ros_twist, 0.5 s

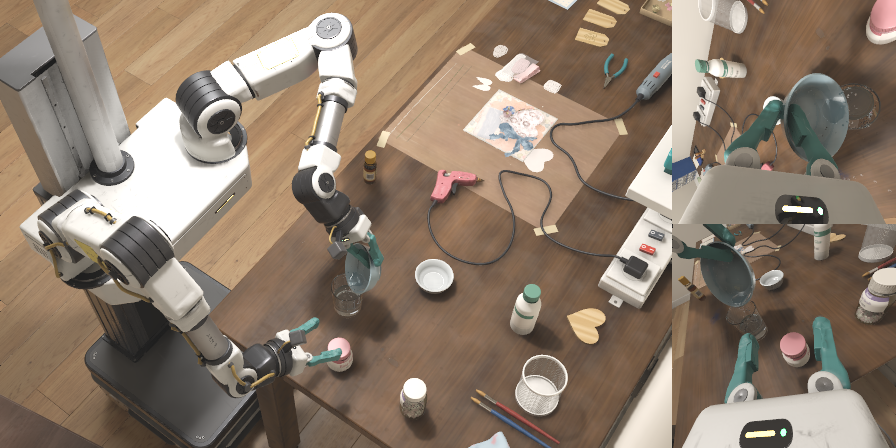R 485 -22 125, 32 88 -34, 94 -34 0, 61. L 475 152 171, 66 4 -75, -70 -30 -64, 3. Camera 973 -594 1573, -35 45 -82, 80 59 -2

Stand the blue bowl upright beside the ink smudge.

right_twist: {linear: {x: 0.000, y: 0.000, z: 0.000}, angular: {x: 0.00, y: 0.00, z: 0.00}}
right_gripper: {position: 0.061}
left_twist: {linear: {x: -0.027, y: -0.041, z: 0.015}, angular: {x: 0.50, y: -0.34, z: 0.01}}
left_gripper: {position: 0.000}
